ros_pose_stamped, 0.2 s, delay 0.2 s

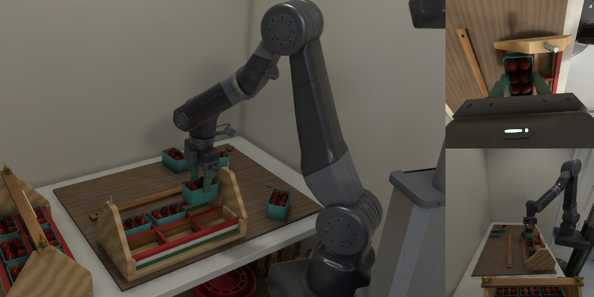R 436 236 139, 0 0 -100, -95 -30 0, 55. Base. Camera -676 552 834, 85 -29 -45, -29 -95 5
pose: {position: {x: 0.4361, y: 0.2360, z: 0.1386}, orientation: {x: 0.807, y: -0.590, z: 0.001, w: 0.001}}
gripper: {position: 0.0545}
base: {forward: 0.0000, left: 0.0000, turn_left: 0.000}

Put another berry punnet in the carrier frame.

pose: {position: {x: 0.4357, y: 0.2364, z: 0.1281}, orientation: {x: 0.807, y: -0.590, z: 0.000, w: 0.000}}
gripper: {position: 0.0499}
